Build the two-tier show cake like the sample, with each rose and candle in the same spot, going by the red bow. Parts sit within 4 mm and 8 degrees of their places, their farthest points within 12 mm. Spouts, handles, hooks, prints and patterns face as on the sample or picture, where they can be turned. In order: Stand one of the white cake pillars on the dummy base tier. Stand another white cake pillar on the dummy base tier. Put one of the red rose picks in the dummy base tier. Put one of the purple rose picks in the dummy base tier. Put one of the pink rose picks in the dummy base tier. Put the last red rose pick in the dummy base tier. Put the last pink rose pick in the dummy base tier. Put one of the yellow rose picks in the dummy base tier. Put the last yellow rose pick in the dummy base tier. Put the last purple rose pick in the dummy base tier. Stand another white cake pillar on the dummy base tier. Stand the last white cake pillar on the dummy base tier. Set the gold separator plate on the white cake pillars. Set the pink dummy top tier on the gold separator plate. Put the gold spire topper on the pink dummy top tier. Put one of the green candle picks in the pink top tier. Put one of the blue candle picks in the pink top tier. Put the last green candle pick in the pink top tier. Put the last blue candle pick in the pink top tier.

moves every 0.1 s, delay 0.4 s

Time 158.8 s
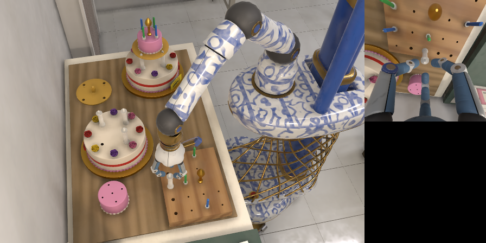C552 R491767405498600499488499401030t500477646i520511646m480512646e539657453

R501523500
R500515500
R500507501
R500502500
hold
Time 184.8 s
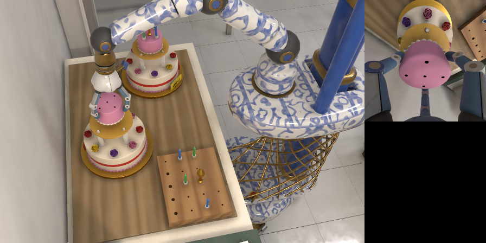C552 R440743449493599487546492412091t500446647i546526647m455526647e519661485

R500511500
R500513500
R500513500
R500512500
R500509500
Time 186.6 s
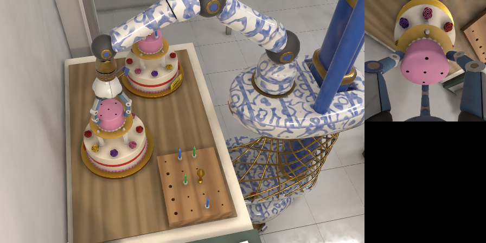C552 R439747449493599487545492411097t500442647i549528647m452528646e518663484

hold
hold
hold
R506493497501500500500t500505500i498499500m503499500
R514487493t500511500i493496500m508496500
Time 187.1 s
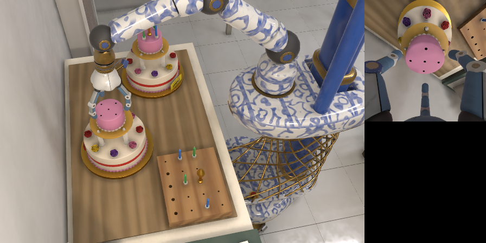C552 R439740449492599487545492411106t500439647i553530647m447530646e520661484

R529490485501500499500t500513500i490494500m511494500
R542498477502501498500t500508500i490494500m511494500
R551506472503501498500t500504500i490494500m510494500
R554511472503501498500t500502500i490494500m510494500
R554514472502501498500t500506500i489494500m510494500
R553515472502501498500t500511500i490494500m509495500
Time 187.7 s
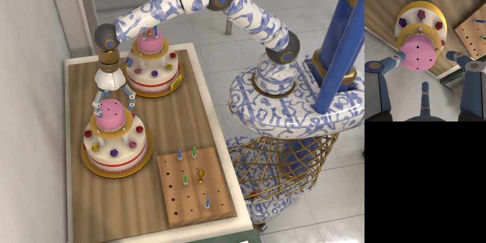C552 R446737446493599488545493411089t500449647i547527647m454527646e524656483

R554515472503501498500t500512500i495497500m504497500
R554515471503501497500t500504500m501499500
R554515471503501497500t500503499i493496498m507496499
R553517472503501497500t500503500i498499500m502499500
R551520473502501498500t500504499i497498499m503499499e514499481
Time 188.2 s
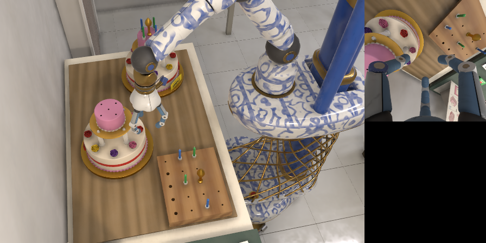C552 R475742431495600493543496410060t500458647i532518647m469518647e539646478

R548525474502501498500t500508499i493496498m507496498
R538529480502501498500t500501500i499500500m500500501
R525530487i503502501m497502501
R513525493
R506518497
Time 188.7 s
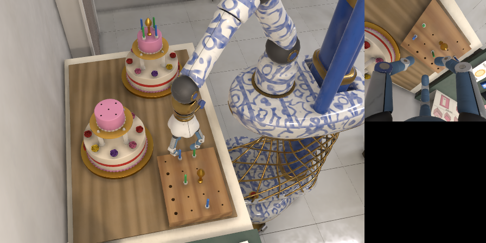C552 R501750418498600498541499409047t500466646i526515646m474515646e549643470

R502511499
R500507500
hold
hold
hold
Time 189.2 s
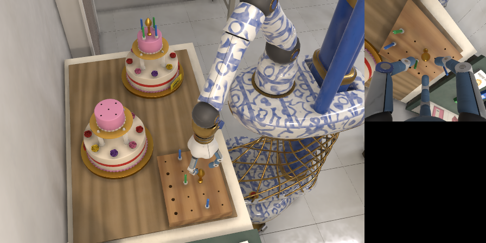C552 R516766410500600501540501408047t500468646i527516646m473516647e548647461

hold
hold
R500510499t500504500i496498500m504497500
R500521499500501500500
R499532499t500504500i496498500m504497500
R499537501i498499499m502499499
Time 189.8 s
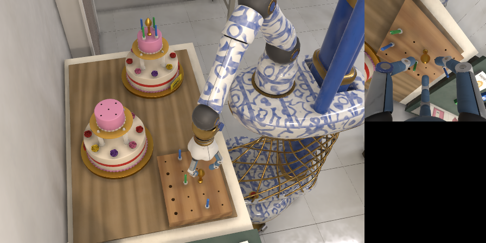C552 R516767410500600500540500408047t500468646i527516646m473516647e547647460

R500531501t500505499i493496498m507496498
R500520500500500500500t500501500i499499500m501500500
R500509500t500504499i495497499m505497499
R500503500t500499501i502501501m498501501
hold
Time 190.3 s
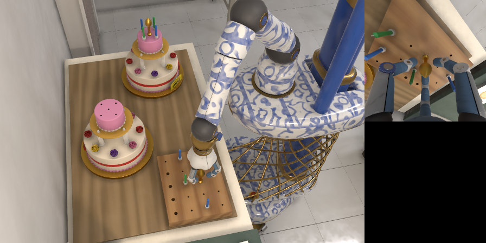C552 R516782410500600501539501408037t500473646i523513646m477513646e542654455

Ri503502501m497502501
Rt500502500i499499501m502499501
Rt500505500i497498500m504498500
Rt500505500i496498500
Rt500505500i496498500m505497500
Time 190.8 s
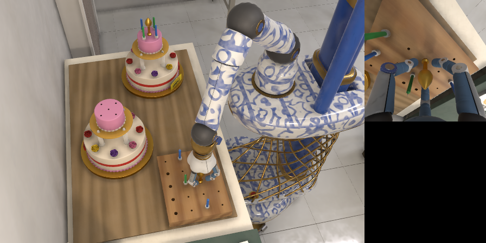C552 R516786410500600501539501408034t500474647i521512646m478512646e540657452

Rt500505500i496498500
Rt500505500i496497500m504498500
Rt500505500i496497500m505497500
Rt500505500i496497500m505497500
Rt500505500i496498500m505497500
Rt500505500i495498500m505497500
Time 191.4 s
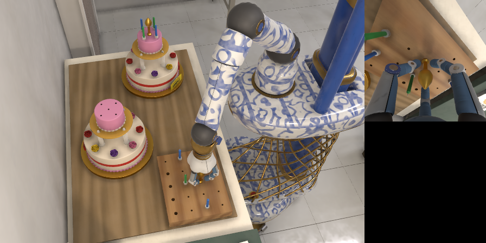C552 R516786410500600501539501408022t500481647i517510647m484509647e540657452

Rt500505500i495498500m505497500
Rt500502499i497498498m503498498
Rt500507495i491495494m509495493
Rt500512493i485491490m515491489
Rt500513493i484491490m517491489
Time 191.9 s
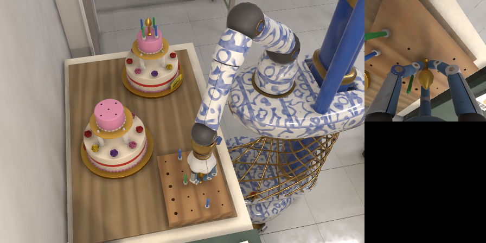C552 R516786410500600501539501408008t500489647i511507647m490506647e540657452

Rm516491490
hold
Ri484491490
hold
R500498500
